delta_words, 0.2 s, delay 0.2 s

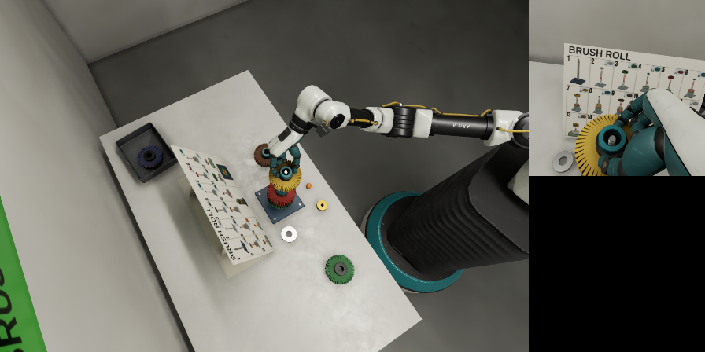R 83 866 355, 15 87 -48, -96 0 -29, 24, tips 16 20 124, 15 72 125, 6 45 63, -10 43 56, -22 41 51. Base. Camera 1145, 2 93 37, 100 -2 0

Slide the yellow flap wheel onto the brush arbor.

R left 1 down 50 close 15t502520496i502482495m500500500r500500500l501500500 B500500500
